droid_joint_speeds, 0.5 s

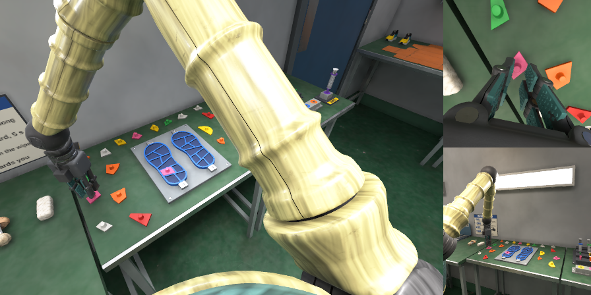R joints 130 -4 33 99 -34 -41 87, 698 92 912, -1 1 -100, -56 -83 0, 20. Torso joints 628. Base. Camera 118 -45 1482, 61 -39 -68, -54 -84 0

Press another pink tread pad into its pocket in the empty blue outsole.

[-0.07, -0.02, -0.03, -0.01, -0.06, 0.06, 0.04, 1.00, 0.002, 0.000, 0.000, 0.000]
